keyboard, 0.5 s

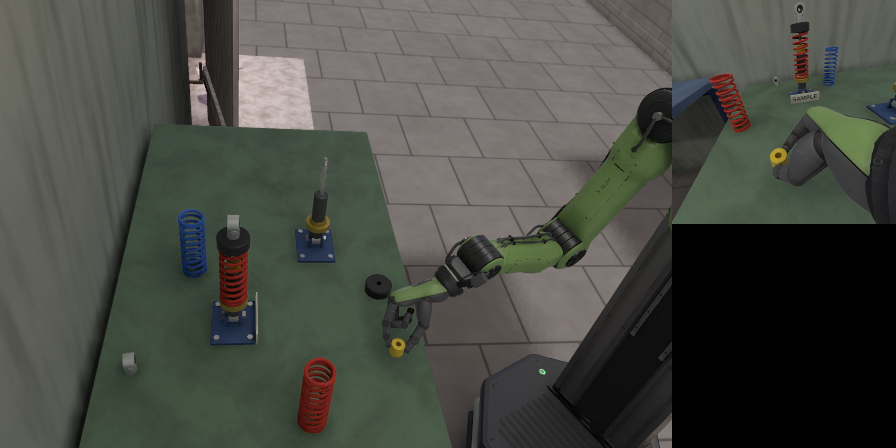R 218 858 651, -17 77 -62, -97 -1 26, 8, tips 15 30 124, 15 64 125, 7 44 66, -10 41 58. Base. Camera 916, 8 66 75, 99 -11 0

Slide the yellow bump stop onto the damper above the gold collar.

> a35 r70 w82 e13 x8 middle 0 1 -2 ring 0 3 -2
